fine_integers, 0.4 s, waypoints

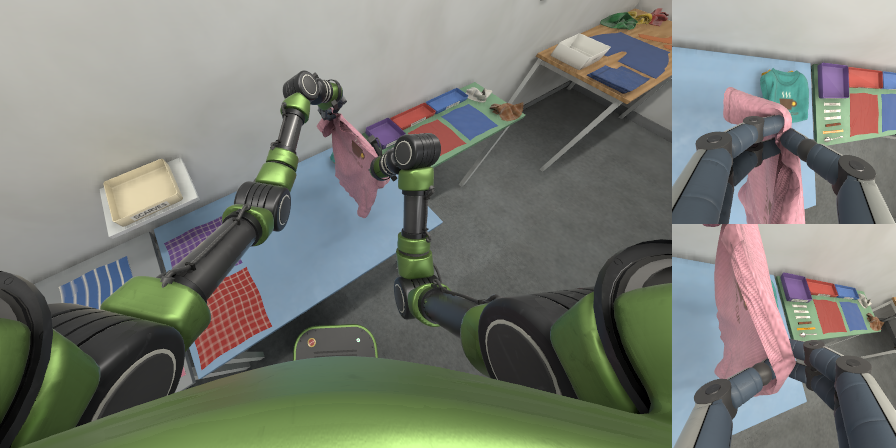R 619 -176 1216, 74 -17 -65, 27 -80 53, 0, tips 0 -4 141, 12 7 145, -12 8 145. L 857 -30 1217, 49 -14 -86, 35 -87 35, 0, tips 0 5 141, 12 -7 145, -12 -7 144. Base. Camera 101 -4 1773, 47 -2 -88, -4 -100 0
61868,-17585,121622,24475,6730,10280,0,0,-393,14123,1152,728,14501,-1151,776,14502,85733,-2982,121659,27279,6393,6685,0,0,501,14121,1152,-738,14481,-1151,-689,14425,0,0,0

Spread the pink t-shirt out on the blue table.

61763,-17574,121618,24474,6730,10291,0,0,678,13570,1151,-448,13972,-1152,-408,13976,85726,-2951,121688,27277,6398,6704,0,0,-685,13512,1152,435,13948,-1152,368,13936,32,-51,-1
